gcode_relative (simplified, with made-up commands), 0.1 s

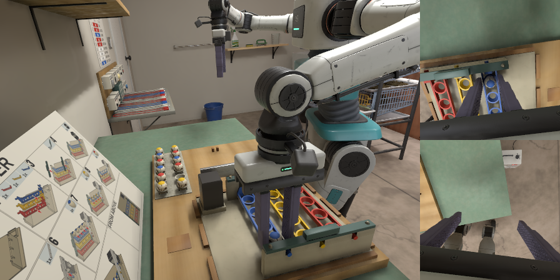R 430 -95 247, 0 0 -100, 0 -100 0, 128. L 277 644 60, 0 0 -100, 94 35 0, 35. Base. Camera 323 987 396, 15 -91 -39, -99 -13 -7

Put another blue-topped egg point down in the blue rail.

G4 P0
